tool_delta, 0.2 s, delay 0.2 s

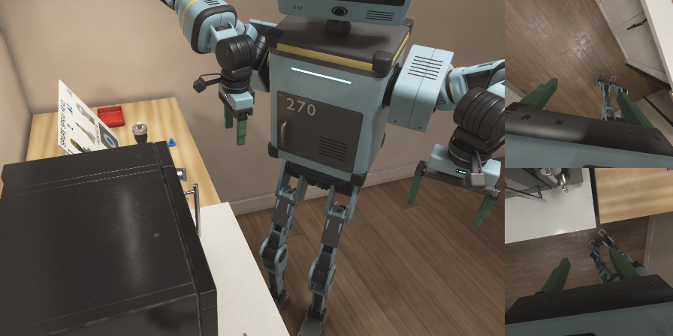R -26 531 863, -1 100 1, -40 -1 92, 73. L 390 510 568, 1 100 0, -87 0 49, 110. Base. Camera 1710, 2 60 80, 100 -4 0

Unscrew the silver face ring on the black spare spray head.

R531566517500500593500 L500500501500500500500 B500500500
